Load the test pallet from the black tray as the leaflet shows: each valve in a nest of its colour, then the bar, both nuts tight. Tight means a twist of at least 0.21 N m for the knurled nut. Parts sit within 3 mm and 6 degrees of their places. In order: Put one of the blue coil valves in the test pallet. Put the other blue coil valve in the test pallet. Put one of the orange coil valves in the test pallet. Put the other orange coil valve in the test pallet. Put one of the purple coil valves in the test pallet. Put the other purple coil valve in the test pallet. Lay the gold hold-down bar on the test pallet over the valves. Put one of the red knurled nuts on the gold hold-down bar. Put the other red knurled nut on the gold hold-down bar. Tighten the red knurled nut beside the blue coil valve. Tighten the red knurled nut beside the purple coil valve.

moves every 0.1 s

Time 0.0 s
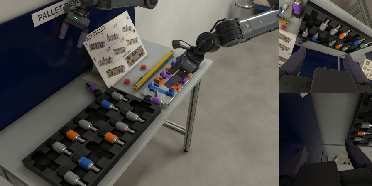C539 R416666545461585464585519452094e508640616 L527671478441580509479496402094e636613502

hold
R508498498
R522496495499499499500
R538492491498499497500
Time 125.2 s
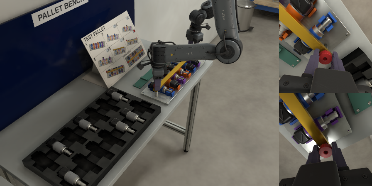C539 R578724623500600500450500587031e637629678 L520724533501600500495500400031e583644488

R501500501500547500500 L497500500500550501500
R501500500500540500500 L497500500500542501500e473490475
R501500500500537500500 L497500500500537501500
R501500500500536500500 L497500500501536501500
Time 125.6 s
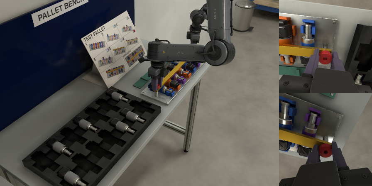C539 R579724623500600500514500599031e646628663 L520724533501600500434500425031e571639477

R500500500500535500500 L498500500501536501500e479491485
R499500500500536500500e511496459 L499500500500537500500
R499500501500537500500 L499500500500537500500
R499500501500537500500 L499500500500537500500
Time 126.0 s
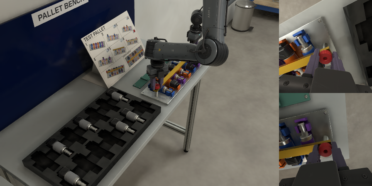C539 R579724623500600500562500578030e652626646 L519724533500600501405500470030e562636471

R499500502501529500500 L499500499500529500500
R499500502501514500500 L498500500500515500500
R499500502500504500500
hold
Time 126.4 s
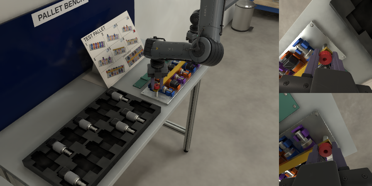C539 R579724623500600500580500560031e653625638 L520724533501600500400501495031e558634469

hold
hold
R500500501
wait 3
R500500501500500500524 L499500501500501501524
hold
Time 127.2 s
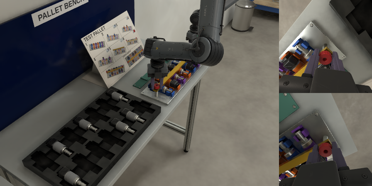C539 R579724623500600500581500559031e653624637 L519724533500600500400500496031e558634469

hold
hold
hold
L499500501500500500500
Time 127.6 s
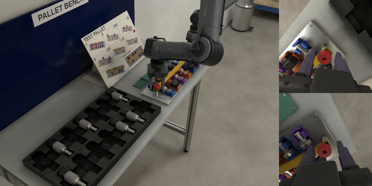C539 R579724623500600500581500559055e653624637 L519724533500600500400500496054e558634469

hold
hold
R500495500 L500495500
R500483501 L500484500
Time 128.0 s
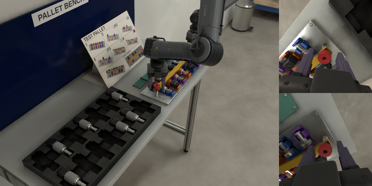C539 R579723623500600500581500559055e653624638 L519723533500600500400500496055e558634469

R501473508503500500535 L496472499500500502535
R505471525508500501500 L486464495500500508500
R509473541512499502500 L476460492501500513500e500483482
R513477551515499502500 L469459490501500516500
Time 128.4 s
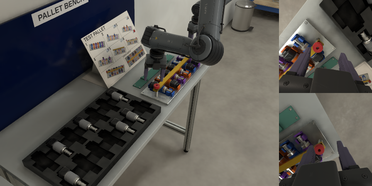C539 R581711633498599510581496559060e654623649 L513708531489599501401489496076e557629464

R513482554516500502500 L466461489501500518500
R512485550514500502500 L468465489501500517500
R510487541512500502500 L475471491501500514500
R507490531510500502500 L481479495500500511500
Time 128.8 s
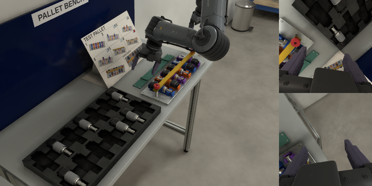C539 R586704654494595530581487557090e658617657 L500692526465594502406465496090e556616453

R504494519506500501500 L488487496500500507500
R502497509 L494494499
R500500503501500500500
L500500500
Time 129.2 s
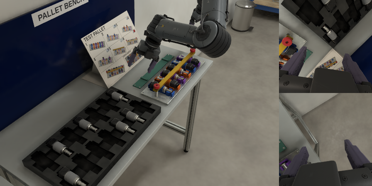C539 R587702659494594535581485556090e658615659 L497689525460591502409460496090e556612450

R500500500
hold
hold
hold
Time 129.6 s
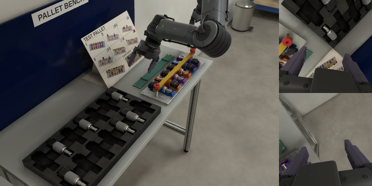C539 R587702659494593535581484556090e658615659 L497689525460591502409460496090e556611450

hold
hold
hold
hold
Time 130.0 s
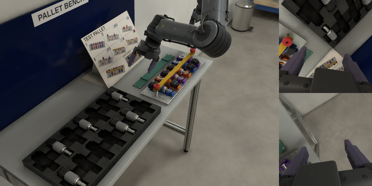C539 R587702659494593535581484556090e658615659 L497689525460591502409460496090e556611450

done
